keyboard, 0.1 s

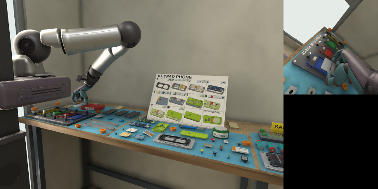R -355 249 1024, 1 100 0, -90 1 43, 23, tips 17 21 106, 17 73 108, 6 45 63, -10 43 56, -22 42 51. Base. Camera 1130, 0 17 99, 100 -2 0

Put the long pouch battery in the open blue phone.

> a1 f11 x15
